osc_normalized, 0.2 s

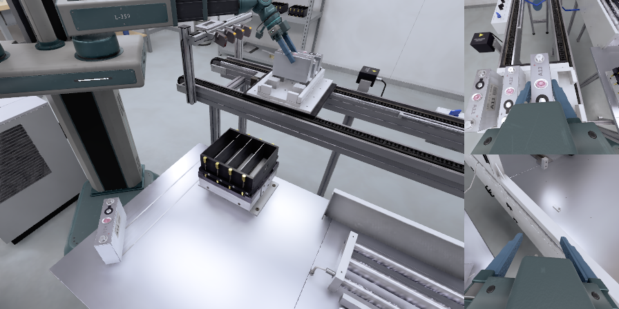R 659 -167 305, 70 0 -71, 1 -100 0, 80. L 45 868 298, 47 50 -73, 73 -68 0, 40. Camera 983 409 690, -73 17 -67, 21 98 2

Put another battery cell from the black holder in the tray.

[0.001, -0.004, -0.024, 0.000, -0.005, 0.000, -1.00, 0.000, 0.000, -0.022, 0.000, 0.000, 0.000, 1.00]
